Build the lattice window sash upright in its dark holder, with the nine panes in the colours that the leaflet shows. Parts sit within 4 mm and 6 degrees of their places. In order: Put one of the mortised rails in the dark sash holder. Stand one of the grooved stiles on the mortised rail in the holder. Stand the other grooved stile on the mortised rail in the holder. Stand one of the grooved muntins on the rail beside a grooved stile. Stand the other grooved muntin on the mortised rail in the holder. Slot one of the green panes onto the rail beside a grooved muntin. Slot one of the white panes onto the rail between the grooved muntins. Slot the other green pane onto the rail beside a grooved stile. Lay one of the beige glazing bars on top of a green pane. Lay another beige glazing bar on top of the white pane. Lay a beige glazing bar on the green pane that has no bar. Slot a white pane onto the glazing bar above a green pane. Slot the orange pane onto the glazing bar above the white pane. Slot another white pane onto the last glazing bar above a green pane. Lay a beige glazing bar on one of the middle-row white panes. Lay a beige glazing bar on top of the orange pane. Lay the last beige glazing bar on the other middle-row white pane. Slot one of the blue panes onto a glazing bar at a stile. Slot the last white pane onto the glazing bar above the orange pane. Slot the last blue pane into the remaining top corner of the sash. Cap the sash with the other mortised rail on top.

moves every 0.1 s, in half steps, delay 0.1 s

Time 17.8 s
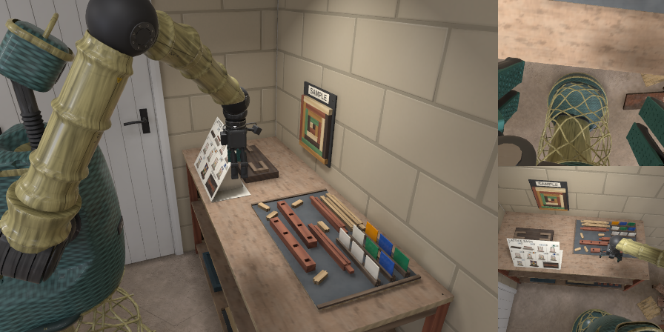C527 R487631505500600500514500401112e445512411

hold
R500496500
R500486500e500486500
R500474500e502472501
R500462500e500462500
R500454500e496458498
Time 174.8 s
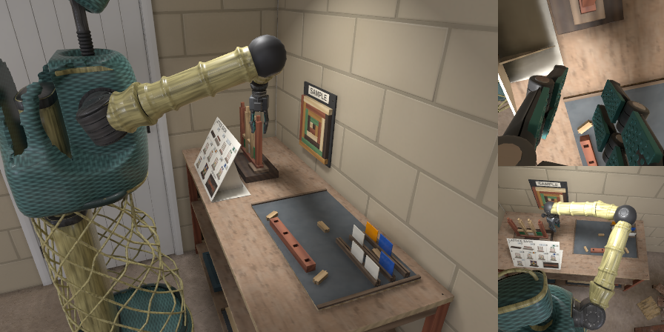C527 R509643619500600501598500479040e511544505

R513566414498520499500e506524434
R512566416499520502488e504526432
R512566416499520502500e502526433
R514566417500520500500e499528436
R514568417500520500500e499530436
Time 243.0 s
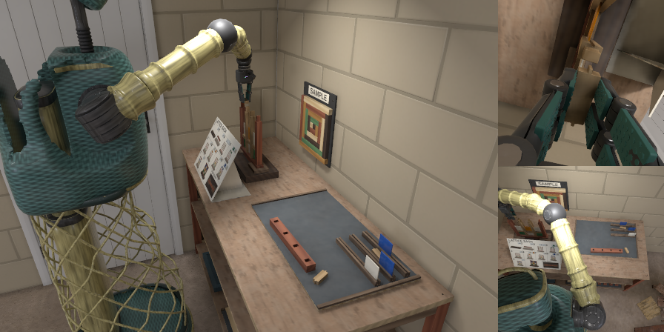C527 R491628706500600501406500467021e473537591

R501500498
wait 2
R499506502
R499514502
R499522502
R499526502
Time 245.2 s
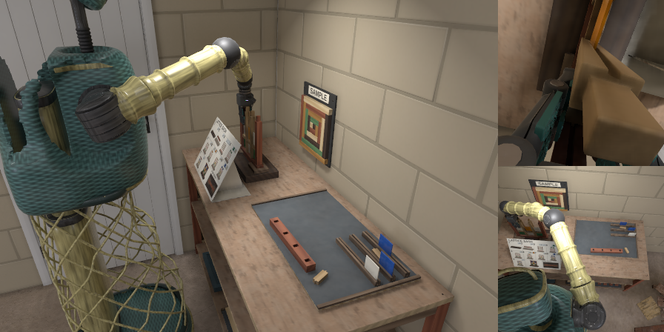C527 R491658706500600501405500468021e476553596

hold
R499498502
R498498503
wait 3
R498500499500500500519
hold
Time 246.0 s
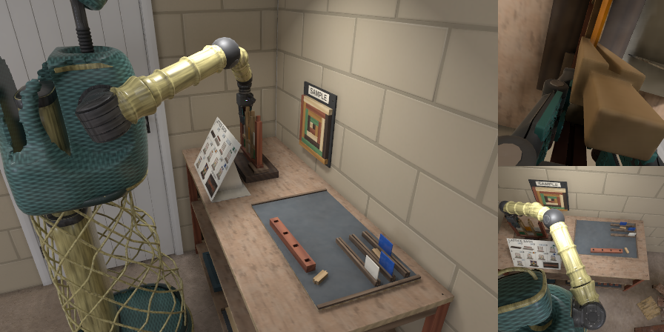C527 R491658707500600501405500468021e475553596

hold
hold
hold
hold
R500476500
R500450500
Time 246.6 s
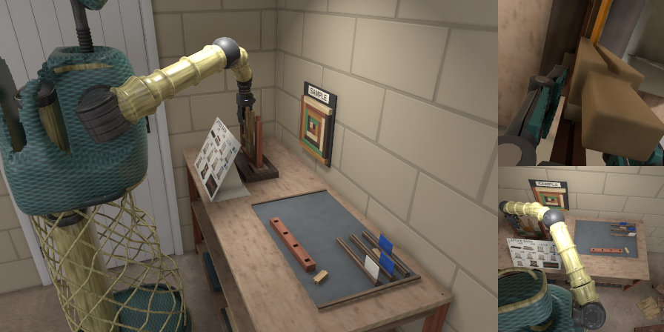C527 R491658706500600501405500468040e475552596

R501420498e498460486
R500402497e498450480
R503400490500498500500e500446477
R504410478499494502500
R510432457499488502500
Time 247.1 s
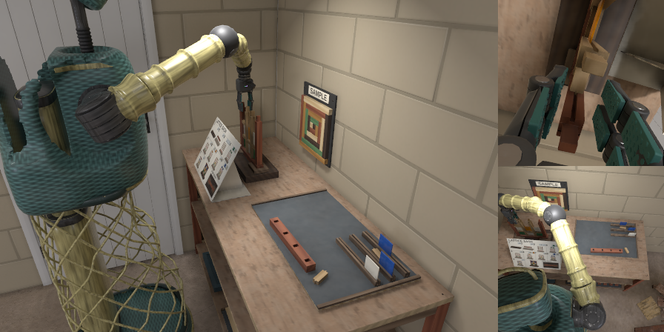C527 R491634705500600501406501467040e475538590

R516452437500484500500
R522472416500480500500e540456422
R527484400499476502500e548462408
R529492394499474502500e546466404
R528492395499474502500e544470405
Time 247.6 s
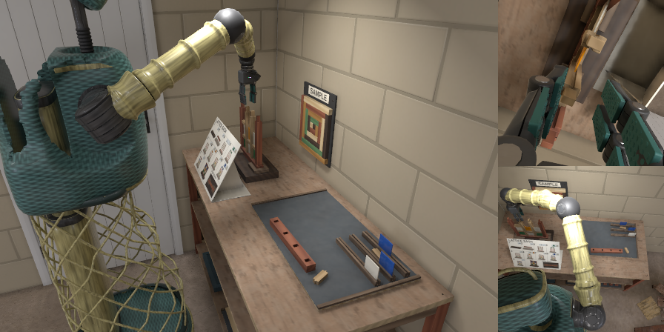C527 R497624684500600501413501450040e485525568

R525492396499474502500e539474404
R527492394497474500500e535478403
R528494395497474500500e532484403
R528494395499476502500e528486402
R528500395499476502500e526492401
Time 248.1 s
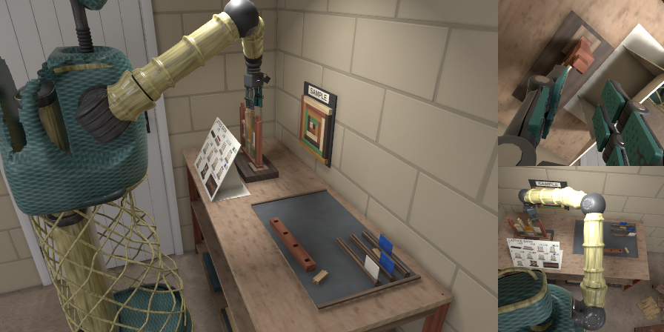C527 R504622655500600501429501430040e494518541

R527506397497474500500e525500406
R527514397497474500500e522504406
R526520398497476500500e521508408
R527524400499476502500e518512408
R527528400500476500500e514514410
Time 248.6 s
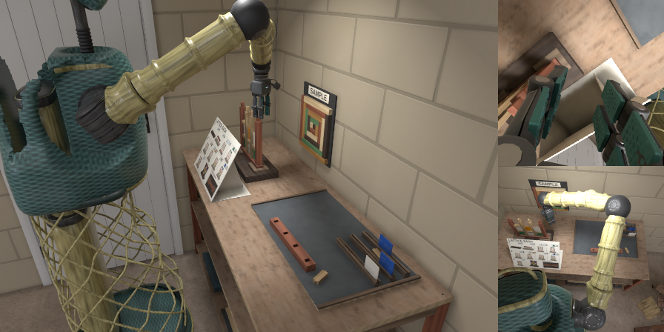C527 R512625626500600501447500415040e501519514

R525534403498476499500e513520414
R524538404497476500500e512524416
R525540403499476502500e509528416
R526540404500476500500e505528412
R525538403498476499500e502528416
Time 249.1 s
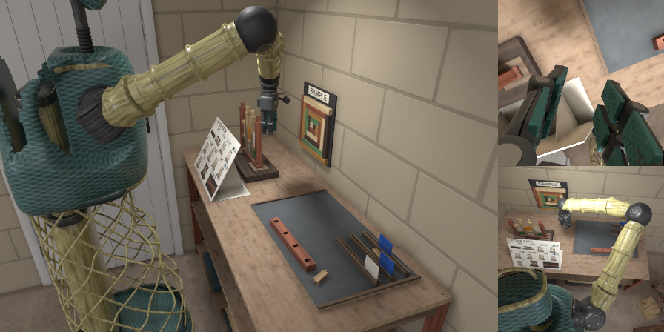C527 R520636597500600501471501404040e503526489

R523540402497476500500e498528418
R525538406500478500500e494528417
R525540406498478499500e493532418
R524538404498476499500e489530420
R524538404500476500500e484532419
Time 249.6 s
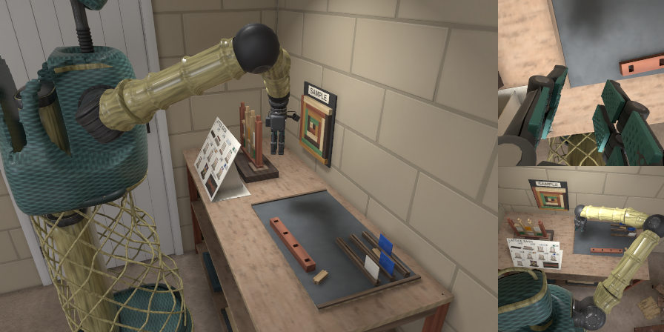C527 R526646572500600500491500400040e502535465

R525538406500476500500e481534420
R524540404498476499500e480536424
R524540404498478499500e478536427
R524540404497478500495e476536430
R524542404497476500500e473536431
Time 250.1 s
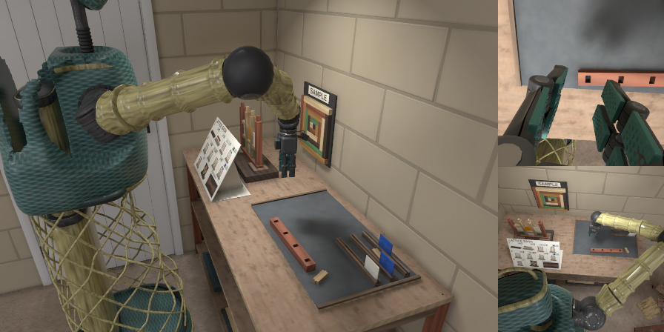C527 R534657545500600501514501401040e496545443

R525542406498476499500e472536435
R525544406498478499500e471536437
R524544407500478500500e468536440
R522544406500476500500e467536444
R524544407498476499500e468534447
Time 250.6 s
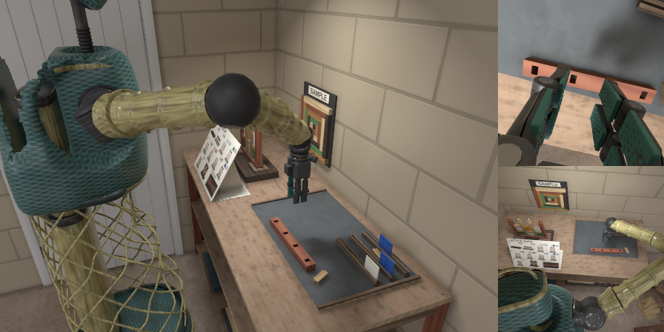C527 R541670519499600501536501407035e487556425

R524544407498478499500e470534454
R524544407498478499500e469534455
R524544407498478499500
R522544406498478499500
R524544407498476499500
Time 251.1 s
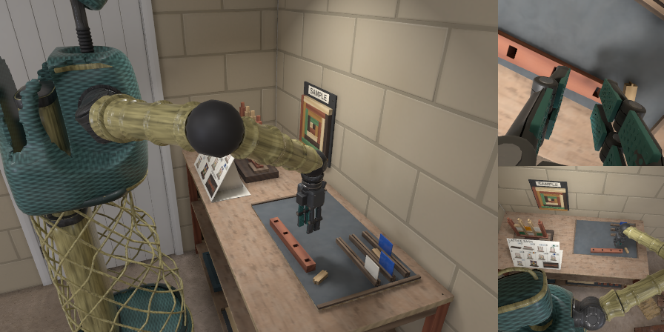C527 R548683492499600500556500417035e479565413

R523544412498478499500e475532470
R520548422500482500500
R515550438501484498500
R511542460500490497500
R505530481498496499500
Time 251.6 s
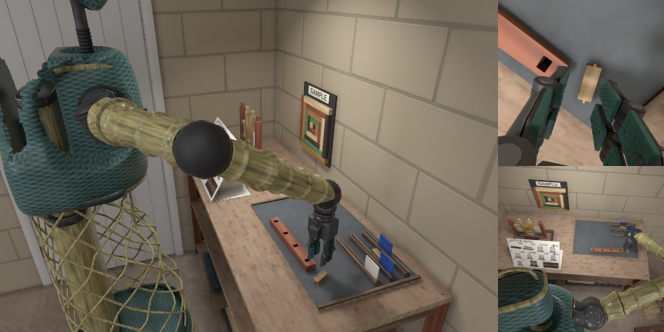C527 R553696471499600501570501429035e475571409

R501512496498498499500
hold
R498498503
hold
hold
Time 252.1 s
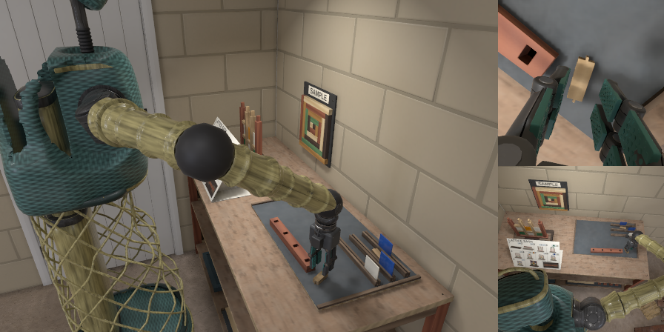C527 R554699469500600500571500430035e476572409

hold
Re507490508
Re517468521
Re524452531
Re526450535
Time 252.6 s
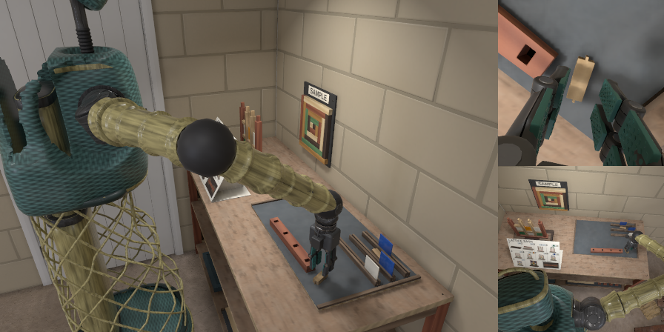C527 R554700469500600501571500430035e479566413

Re528448542
R498498503e530444549
Re533444556
Re531448557
Re530452559
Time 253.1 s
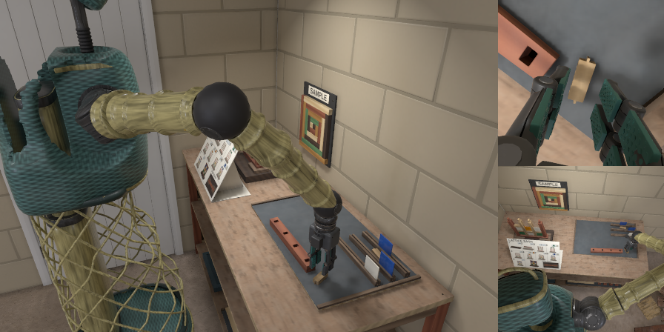C527 R554699469500600500571500430035e487551427

Re531456562
Re529460563
Re527464564
Re525468562
R499498502e523472561
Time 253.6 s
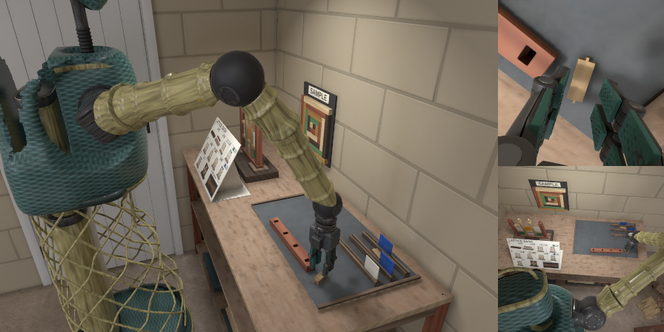C527 R554699469500600500571500430035e494540444

Re521476557
Re518480552
Re518484552
Re517486553
Re515488549
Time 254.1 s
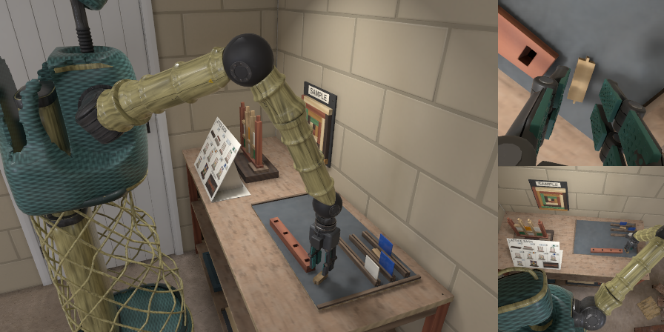C527 R554699469500600500571500430035e499535459

Re513490545
Re513492545
Re512494543
hold
hold
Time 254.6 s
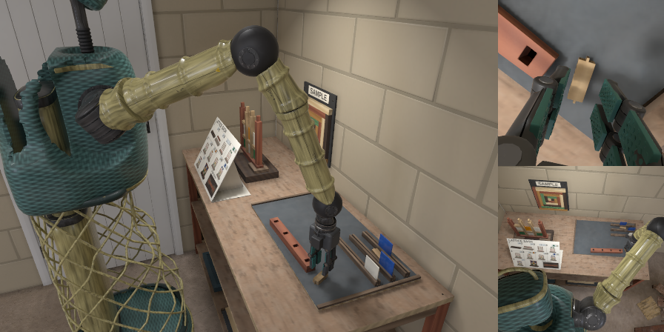C527 R554699469500600500571500430035e502533469

hold
R499514502
R499530504
R500542503
R499546502
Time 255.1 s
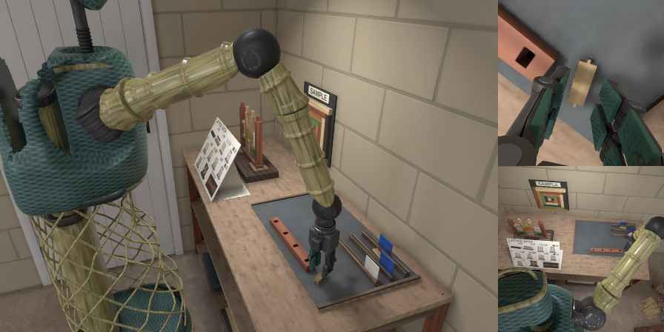C527 R554704470500600500571500430035e504538470

R497536500
R499522502
hold
R499500502
R500498500500500500465
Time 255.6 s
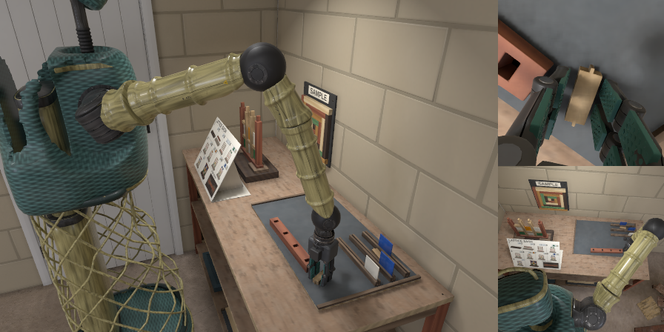C527 R554711470500600500571500430035e506542470

hold
hold
hold
hold
hold
R499480502
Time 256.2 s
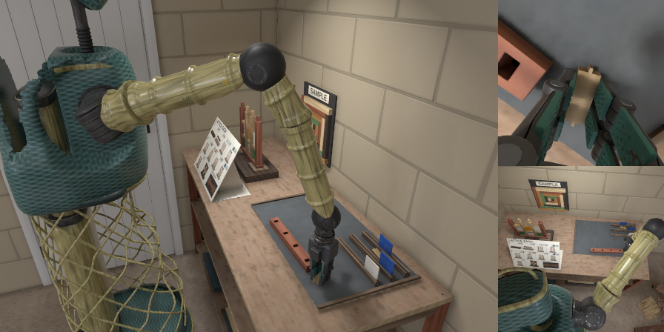C527 R554711469500600500571500430021e506543470

R498458503
R496438512
R492430527
R488434549500498500500
R482444569499496502500
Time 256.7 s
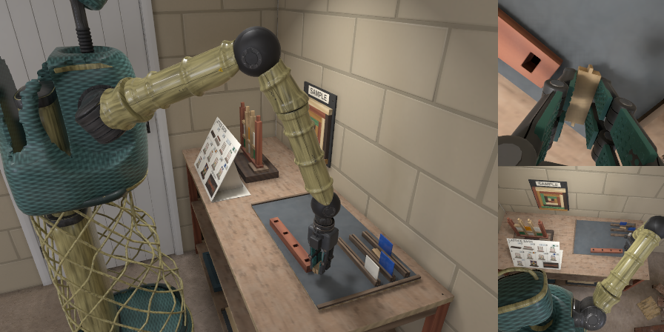C527 R553697473500600500571500430021e501529473

R479452585499496502500
R476456596500496500500
R474458599500494500500
R474458599
R474458599500496503500
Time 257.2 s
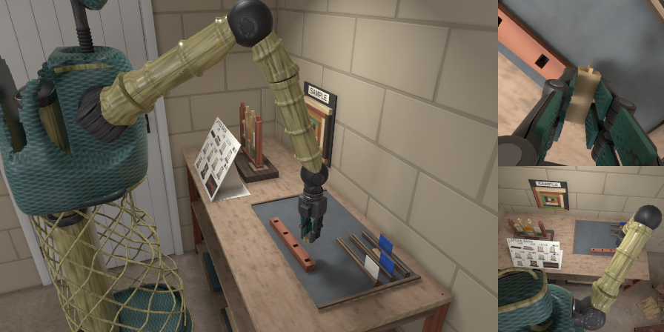C527 R546685498501600500574499433021e498515494

R476458600502494501500
R474460599502494501500
R475458597500494500500e474464573
R475458597500494500500e471464574
R474460599502492501500e470468565
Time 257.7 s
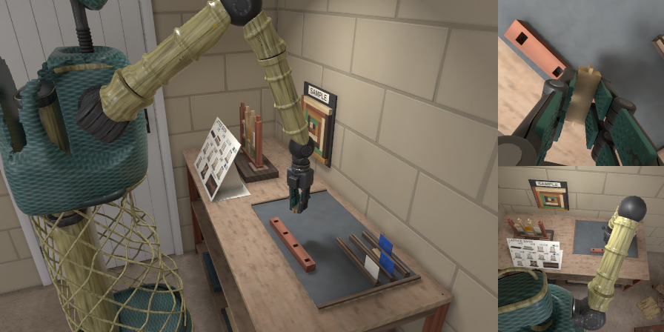C527 R539672528501600500578499437021e490504514

R474460599502490501500e469470559
R475460597500490500500e467472555
R475460597500490500500e465474554
R475462597502488501500e465478551
R476460600502488501500e466478550
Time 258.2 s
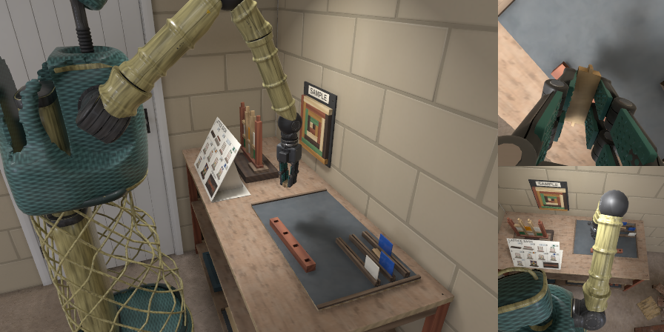C527 R532662552500600500583499444021e481497531

R476460600500488500500e466480547
R475462597500486500500e466482544
R475462597502486501500e467484543
R474460599502488501500e467486540
R474462599502488501500e468488538
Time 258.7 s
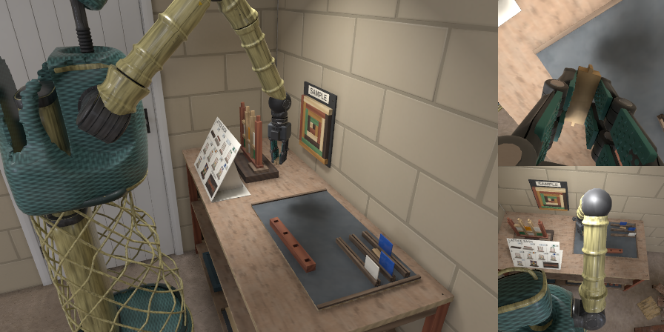C527 R525651580500600500589500455021e470492545

R475462597500486500500e469490539
R475460597500486500500e471492538
R477462598502488501500e471496538
R475462597502488501500e472498536
R474462599502486501500
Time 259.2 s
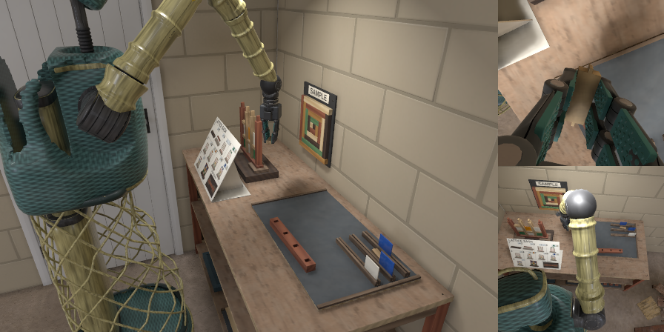C527 R518640607500600500594500467021e461490556

R476460600500486500500
R475462597500486500500
R474466599503484500500
R476470600503482500500
R476474600500478500500e508522522
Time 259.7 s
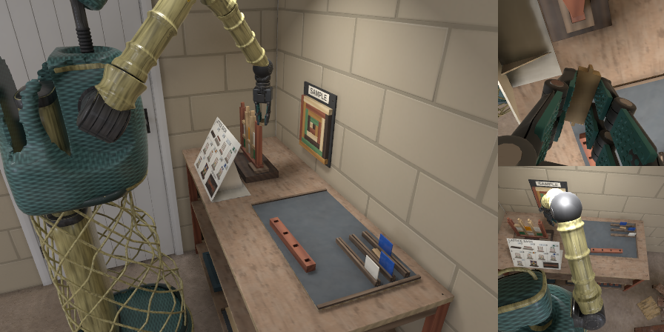C527 R511630635500600500598500481021e455492567

R474476602500476500500e522528517
R474480602502474501500e529534518
R474484602502472501500e527540524
R473488603503468500500e532550527
R473492603503468500500e531554532
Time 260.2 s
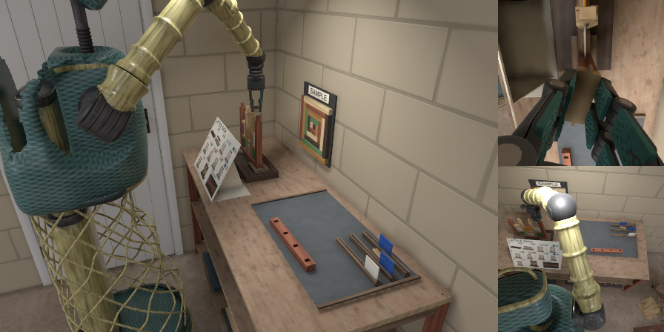C527 R504624663500600499600500506021e462502574

R475496597500468500500e531560535
R479506582500472500500e532562530
R485516565503480500500e533558523
R491522538503488500500e522542514
R495520516503494500500e510524510
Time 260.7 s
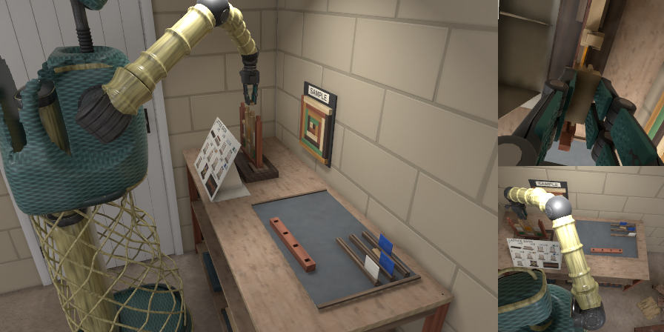C527 R498626686500600499595500531021e469518582

R496512505e502508504
Re500500503
hold
hold
hold
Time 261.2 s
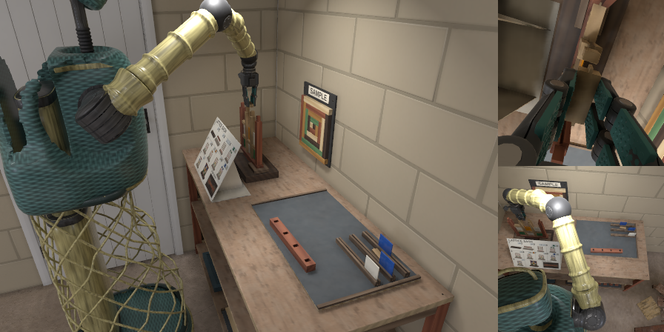C527 R498628687500600500595500532021e470519582

hold
R500506497
R500512497
R500522497
R501528498
R501532498
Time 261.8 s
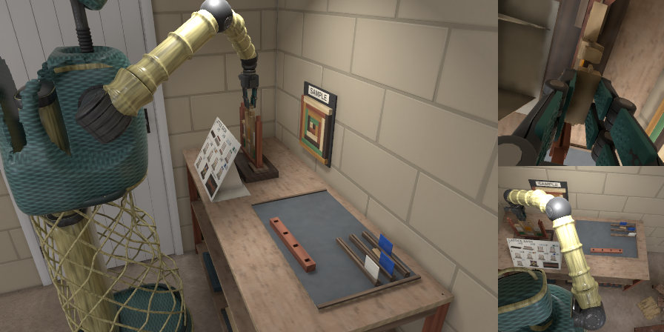C527 R498632687500600500595500532021e470520583

R500532500
R498534499e519526502
R498538499e529534495
R500548500e523536503
R500556500e515536509
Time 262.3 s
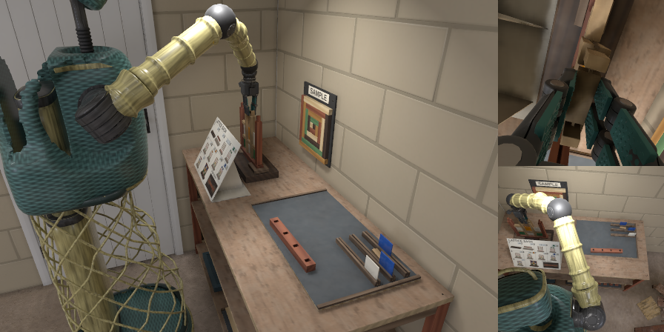C527 R498642687500600500595500532021e475528583

R499562502
R497562500e515540509
R500550500e523542500
R501532498e518530499
R501516498
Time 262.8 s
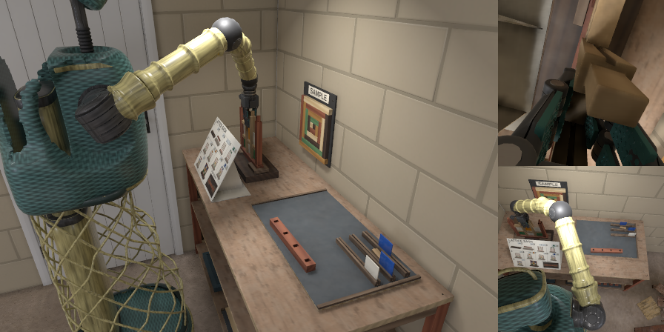C527 R498657687500600500595500532021e480538585

hold
hold
hold
hold
R498500499500500500519
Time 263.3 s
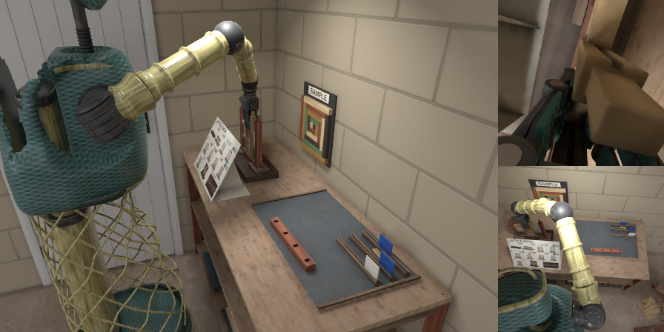C527 R498658687500600500595500532021e480538585

hold
hold
hold
hold
hold
R500476500
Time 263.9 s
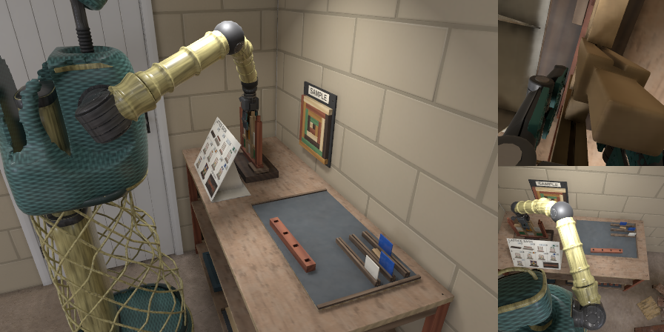C527 R498658687500600500595500532040e480538585

R500448500
R500420500
R500402497e492452478
R505400491e495450471
R510412480e499454466
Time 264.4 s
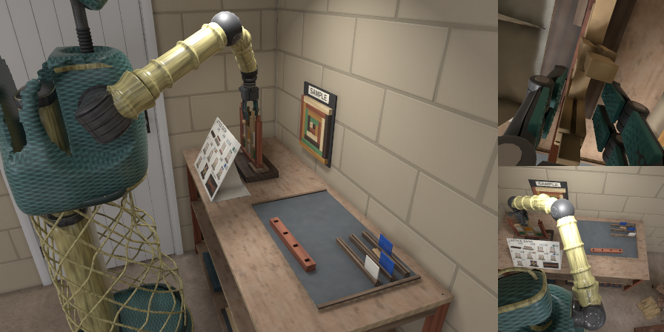C527 R498639686500600501595499532040e477526579

R522434462e509460456
R535456441
R544476423
R551490411
R552496406
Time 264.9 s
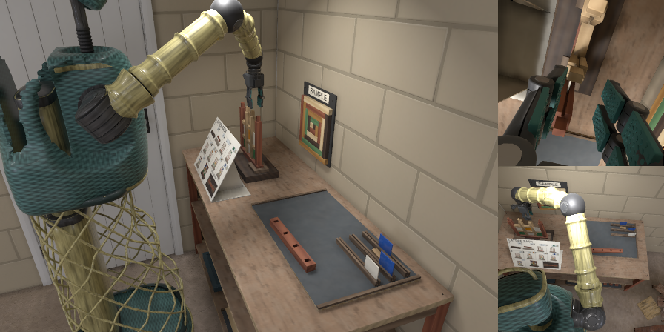C527 R507626671500600501595499532040e482516563

R554500405e532486423
R554502408e532492423
R554508408e528494428
R553514409e526496431
R550518410e524500433
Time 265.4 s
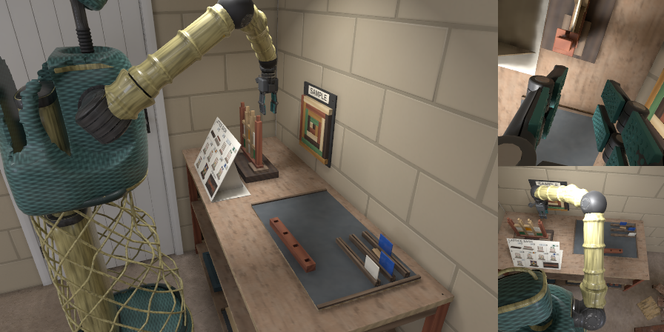C527 R522627645500600501595500533040e490513541

R550522410e523504434
R553524409e523508434
R553528409e522510436
R551530411e521514438
R550532410e519516439
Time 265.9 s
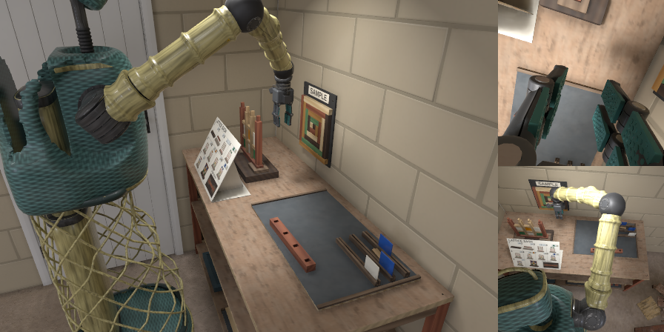C527 R537634620500600501595500533040e497515523

R551530411e518516438
R550530410498500499500e518518438
R549530411
R551532411
R551532411
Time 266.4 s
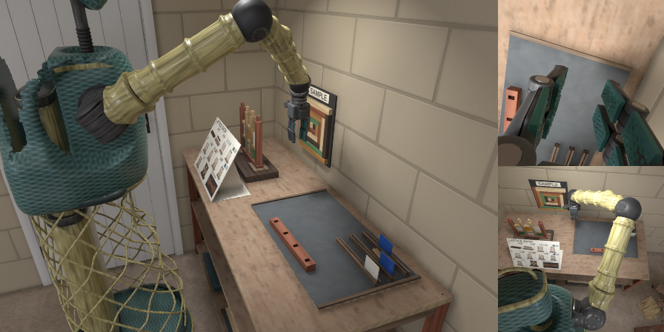C527 R551643595500600500595500533040e501520505

R551532411e512528439
R551530411
R551530408
R550528412
R549530414e509534446
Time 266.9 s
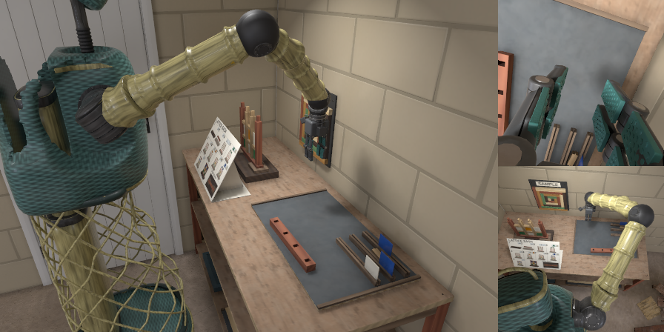C527 R566652570500600501595500533040e504528489

R550534412
R551534411
R550534412
R549536411e506540456
R549536414e506544456
